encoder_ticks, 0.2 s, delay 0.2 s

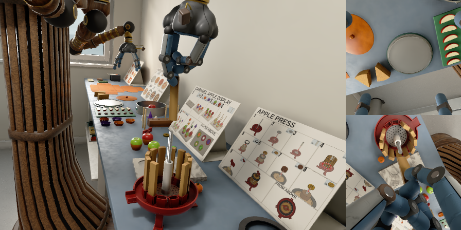R joints 86 98 -83 97 105 -100 -110, 534 -615 398, -10 9 -99, -52 84 13, 0, tips 0 34 119, 18 -2 180, 0 17 180, 18 0 148. L joints -49 -66 103 138 83 -115 138, 216 600 287, 0 0 -100, 71 -71 0, 195, tips 0 110 179, 110 0 179, 0 -110 179, -110 0 179. Torso joints 448. Base. Camera 495 -1229 479, 5 96 -28, 100 -2 9
3030,3162,1100,3148,3241,908,801,0,0,34,119,18,-2,180,0,17,180,18,0,148,1493,1291,3219,3624,2992,735,3617,195,0,110,179,110,0,179,0,-110,179,-110,0,179,448,0,0,2048

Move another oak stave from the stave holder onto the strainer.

3041,3127,1055,3085,3179,931,679,0,0,34,120,9,6,175,7,7,174,18,0,146,1492,1290,3222,3623,2995,734,3618,195,0,110,179,110,0,179,0,-110,179,-110,0,179,446,0,0,2048
